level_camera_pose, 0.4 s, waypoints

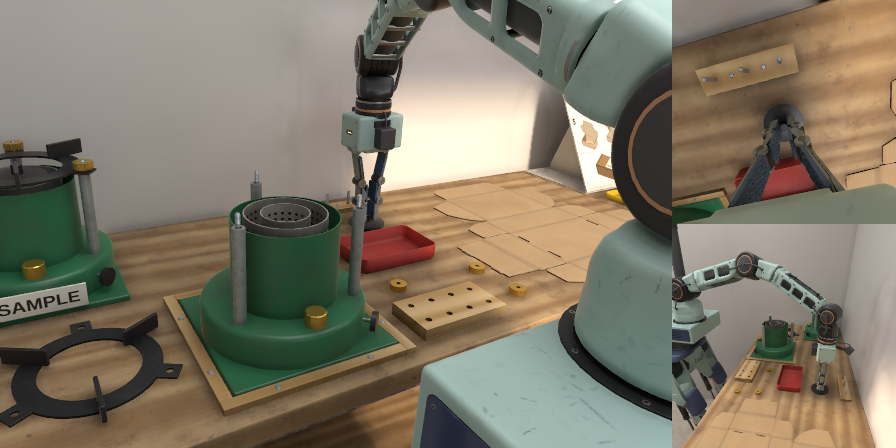R 78 363 948, 2 100 0, 86 -1 52, 13. Base. Camera 398, 2 39 92, 100 -5 0
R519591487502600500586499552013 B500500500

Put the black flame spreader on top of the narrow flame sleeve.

R519588486502600500586499552000
